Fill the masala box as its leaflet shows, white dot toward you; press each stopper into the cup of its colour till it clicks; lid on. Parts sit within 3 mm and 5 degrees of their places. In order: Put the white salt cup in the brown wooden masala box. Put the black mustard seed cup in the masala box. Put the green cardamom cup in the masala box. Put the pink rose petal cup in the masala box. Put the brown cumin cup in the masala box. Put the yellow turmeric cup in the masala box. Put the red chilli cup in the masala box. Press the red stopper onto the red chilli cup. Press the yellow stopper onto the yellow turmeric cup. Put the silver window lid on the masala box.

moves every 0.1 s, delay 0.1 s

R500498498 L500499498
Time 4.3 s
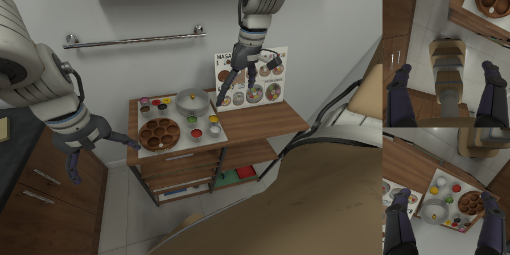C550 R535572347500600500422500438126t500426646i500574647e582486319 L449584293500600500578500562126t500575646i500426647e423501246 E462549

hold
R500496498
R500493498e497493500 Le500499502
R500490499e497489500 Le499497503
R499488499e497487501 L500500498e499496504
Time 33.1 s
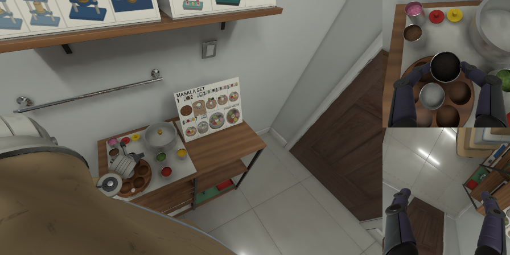C549 R624572237500600500416500554126t500426646i500574647e611484185 L426667342474578557591500542048t500532646i500467647e397594274 E533549

L500516498
L500511499
L500509500e503501502
L500507499
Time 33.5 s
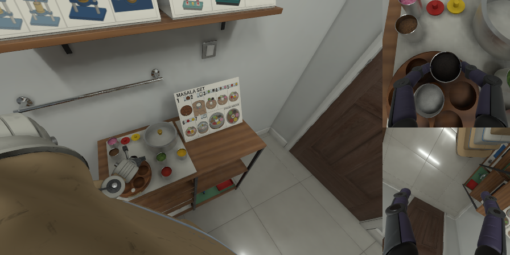C549 R624572237500600500416500554126t500426646i500574647e611484185 L426674342474578557591500542048t500532646i500467647e400596273 E533549

L499503499
hold
hold
Lt500493498i500511498
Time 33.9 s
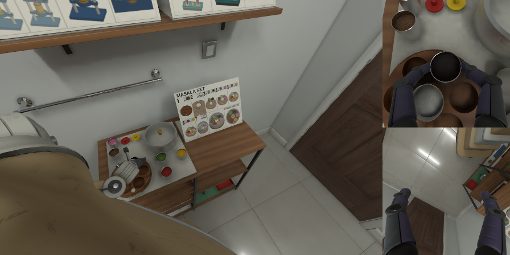C549 R624572237500600500416500554126t500426646i500574647e611484185 L426676342474578557591500542050t500533646i500466647e400596273 E533549

Lt500499500i500501500
Lt500502500i500498500
Lt500504500i500496500
Lt500507500i500494500
Lt500506500
Lt500503500i500497500
hold
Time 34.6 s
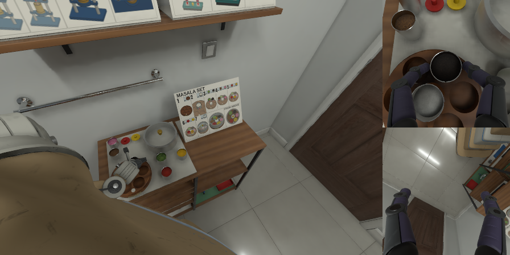C549 R624572237500600500416500554126t500426646i500574647e611484185 L426676342474578557591500542062t500540646i500461647e400596273 E533549

L500496500
L500491500
L502482500t500502500i500498500
L506471501499500500500
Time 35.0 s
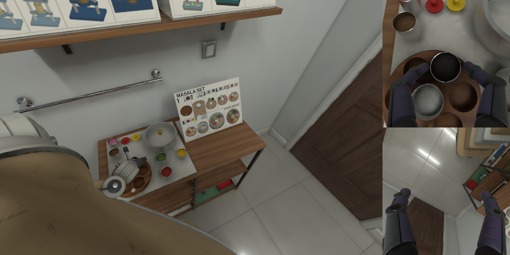C549 R624572237500600500416500554126t500426646i500574647e611484185 L426673342474578557591500542063t500540646i500461647e399595273 E533549

L518472505495500498500
L535485509491500496500
L546495513489500495500
L551497514488500495500
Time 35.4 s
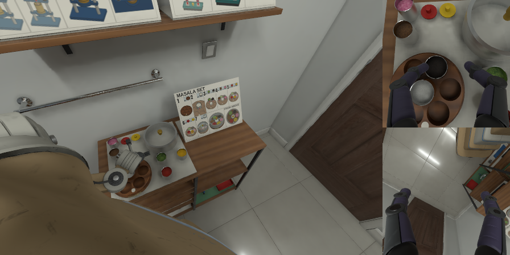C549 R625572237500600500416500554126t500426646i500574647e611484185 L437665345477584550591500542066t500542646i500459647e405599278 E533549

L548498513488500495500
L541499511489500495500
L531502507492500496500
L517506503496500497500
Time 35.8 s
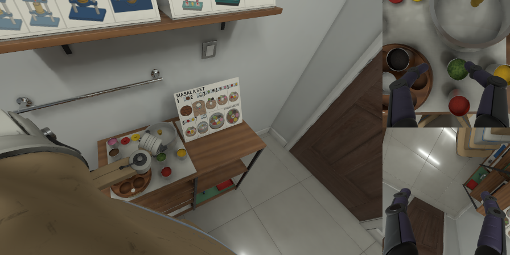C549 R624572237500600500416500554126t500426646i500574647e610484185 L457665350483592535591501542066t500542646i500459647e423606282 E533549

L507506501
L501503500
L499500500500500500500
hold
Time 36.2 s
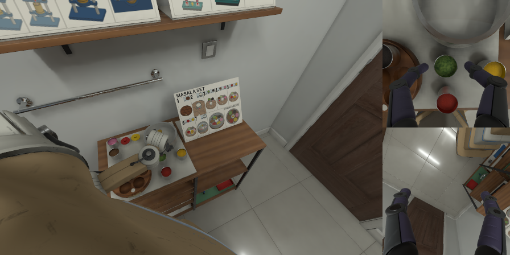C549 R624572237500600500416500554126t500426646i500574647e611484185 L460668351485593533591500542066t500542646i500459647e426607282 E533549

hold
L499503498
L500508497
L500515497
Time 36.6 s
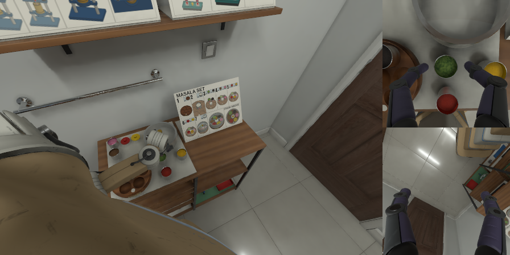C549 R624572237500600500416500554126t500426646i500574647e611484185 L460669350485593533591500542066t500542646i500459647e427608281 E533549

L499520497
L499518497e507503494
L499512498
hold
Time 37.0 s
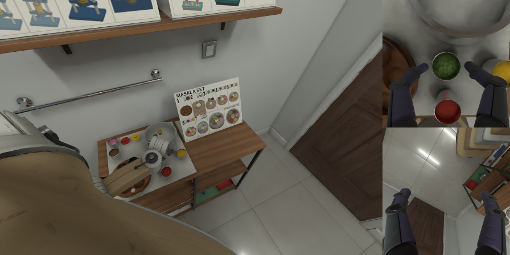C549 R624572237500600500416500554126t500426646i500574647e610484185 L460677349484593533591500542066t500542646i500459647e431609278 E533549

L500500500
hold
L499499499t500495500i500505500
hold
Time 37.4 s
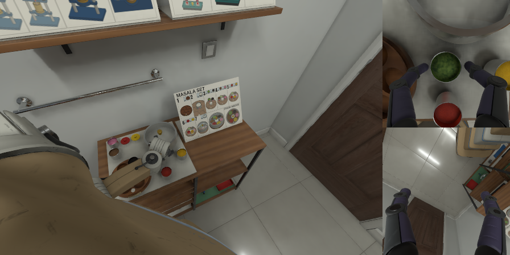C549 R624572237500600500416500554126t500426646i500574647e610484185 L460678349485593533591500542065t500541646i500460647e431609278 E533549

L499499500t500495500i500505500
Lt500495500i500505500
Lt500495500i500505500
Lt500495500i500505500
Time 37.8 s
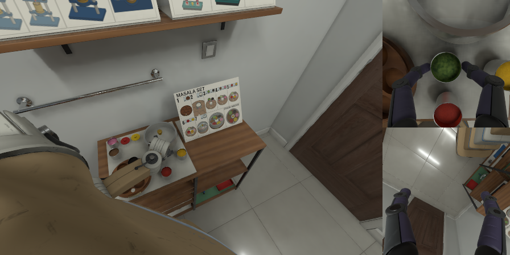C549 R624572237500600500416500554126t500426646i500574647e610484185 L460678350485593533591500542052t500534646i500466647e431609278 E533549

Lt500499500i500501500
Lt500494498i500509498
Lt500489497i500516496
Lt500486497i500521495
Lt500487497
Lt500486497i500521495
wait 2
L499494499
L499486499
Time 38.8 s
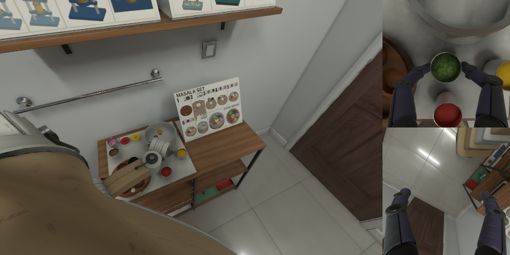C549 R624572237500600500416500554126t500426646i500574647e610484185 L460677349485593533591500542048t500532646i500467646e430609278 E533549

L497475500500499500500
L494467499500497500500
L485466496500492500500
L476471493500487500500
